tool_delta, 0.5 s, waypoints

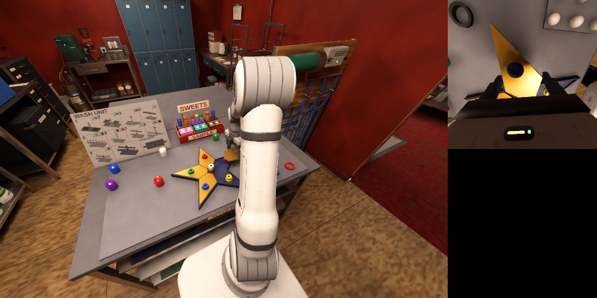R 56 548 573, 0 100 0, 58 0 -82, 86. Base. Camera 1529, 0 68 74, 100 0 0

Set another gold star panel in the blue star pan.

R445482507500500522489 B500500500
